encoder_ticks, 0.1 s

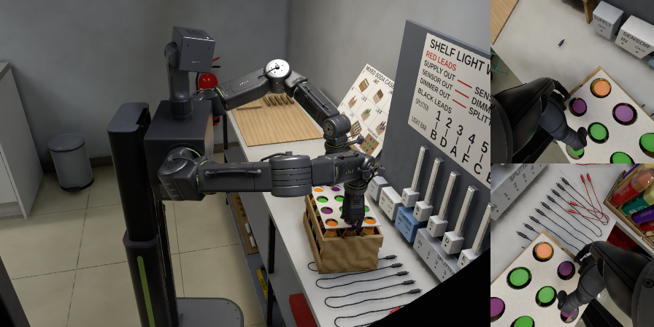R joints 111 27 -122 84 111 -71 133, 562 -113 1002, -5 59 -81, 7 -80 -59, 40, tips 13 3 98, 13 76 98, 5 36 62, -8 33 56, -18 33 50. L joints 110 23 -120 87 111 -70 151, 547 65 1002, 5 -60 -80, 7 -80 60, 41, tips 13 -3 97, 12 -76 98, 5 -37 62, -8 -34 56, -18 -33 50. Torso joints 744. Base. Camera 257 -1119 1806, -1 85 -52, 100 1 -1
3307,2359,657,3008,3308,1240,3567,40,13,3,98,13,76,98,5,36,62,-8,33,56,-18,33,50,3305,2305,679,3040,3309,1249,3761,41,13,-3,97,12,-76,98,5,-37,62,-8,-34,56,-18,-33,50,744,0,0,2048

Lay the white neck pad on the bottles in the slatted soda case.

3278,2356,652,3005,3291,1267,3571,36,12,3,97,13,68,98,5,36,62,-8,33,56,-17,33,50,3277,2299,671,3036,3290,1275,3767,37,13,-2,98,13,-68,98,6,-37,63,-8,-34,56,-18,-33,51,744,0,0,2048
